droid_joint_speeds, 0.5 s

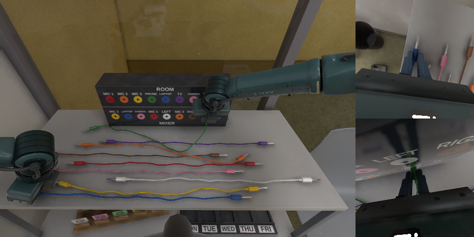R joints 102 22 -122 88 -108 54 -104, 592 -104 862, 48 -1 -88, 0 -100 1, 13. L joints 98 69 -123 128 -118 94 -28, 330 383 828, 0 48 -88, 100 0 0, 13. Torso joints 346. Base. Head 0 41. Camera 113 0 1282, 75 0 -66, 0 -100 0

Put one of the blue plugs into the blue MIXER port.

[0.00, 0.00, 0.00, 0.00, 0.00, 0.00, 0.00, 1.00, 0.00, 0.01, 0.00, 0.02, 0.00, 0.01, 0.00, 1.00, 0.000, -0.001, 0.000, -0.001, 0.00, 0.00]
